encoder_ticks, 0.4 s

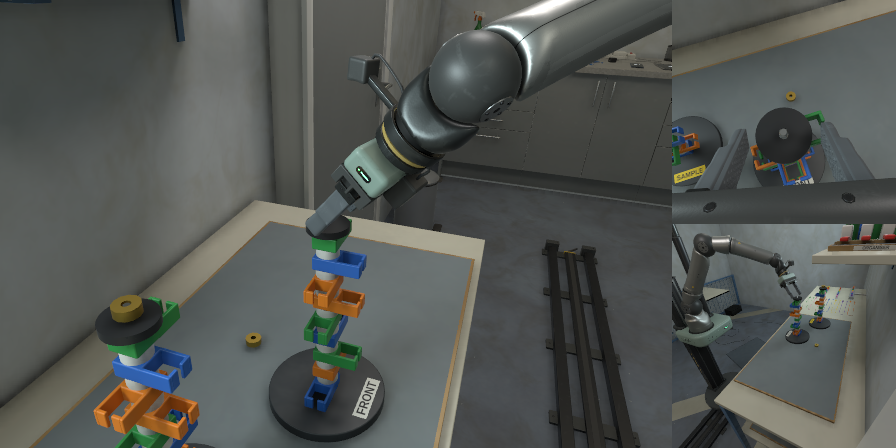R joints -17 28 19 84 -51 51 75, 655 245 314, 62 -18 -77, -26 -96 1, 64. Torso joints 573. Base. Camera 496 734 566, 27 -84 -46, -95 -32 2
1849,2371,2265,3007,1463,2630,2899,64,573,0,0,2048

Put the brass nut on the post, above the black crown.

1978,2292,2320,3066,1576,2561,2679,64,573,0,0,2048
